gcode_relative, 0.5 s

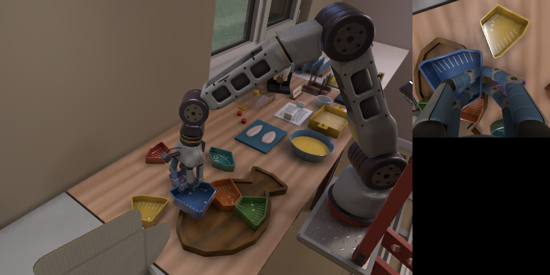R 710 362 101, -2 12 -99, 98 -20 -4, 0, tips 18 -6 146, 18 7 146, -18 6 146, -18 -7 146. Base. Camera 301 889 752, 45 -68 -58, -79 -60 8

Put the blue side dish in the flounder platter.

G91 G1 X-86.9 Y16.0 Z-5.5 A0.2 B-0.2 C40.1 S0.0
